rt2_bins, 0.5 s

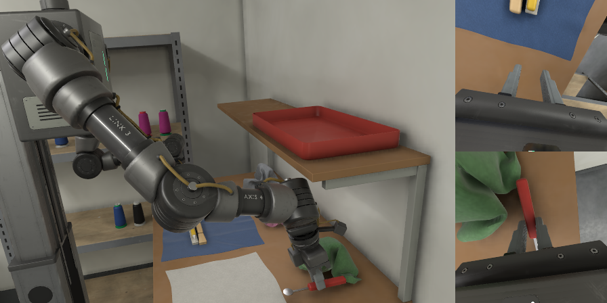R 592 -349 35, 26 -1 -97, -1 -100 0, 17. L 310 205 67, 0 0 -100, -100 2 0, 35. Base. Camera 258 -959 592, 20 93 -30, 97 -23 -7

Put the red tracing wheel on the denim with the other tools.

0 125 133 128 128 128 128 226 128 128 128 128 128 128 173 128 128 128
